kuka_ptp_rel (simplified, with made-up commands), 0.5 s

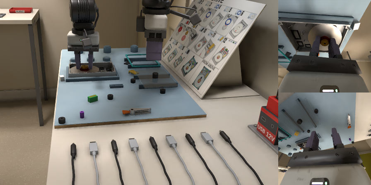R joints -10 25 -54 109 6 -82 57, 175 -108 136, 0 0 -100, 0 -100 0, 41. L joints -27 16 -64 87 -19 -63 -11, -41 46 46, -1 0 -100, -99 -10 1, 28. Torso joints 672. Base. Camera 144 -859 347, 0 92 -40, 100 2 3

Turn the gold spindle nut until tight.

L: PTP_REL {A1 -12.41, A2 -9.63, A3 20.99, A4 0.16, A5 -6.51, A6 7.04, A7 40.73}
